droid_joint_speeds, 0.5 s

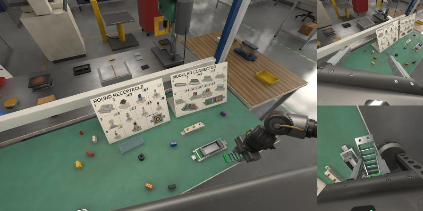R joints 24 73 -62 116 -62 -30 31, 281 -451 119, 0 1 -100, -100 0 0, 40. L joints 69 130 -90 132 -12 23 -113, 305 507 475, 77 -41 -49, -53 -84 -13, 110. Torso joints 940. Base. Head -11 52. Camera 122 -15 829, 61 -12 -79, -19 -98 0

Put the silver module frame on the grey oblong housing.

[0.00, 0.00, 0.00, -0.01, 0.01, 0.01, -0.01, 1.00, 0.00, 0.00, 0.00, 0.01, 0.00, 0.00, 0.00, 0.00, 0.000, 0.000, 0.000, 0.422, 0.00, 0.00]
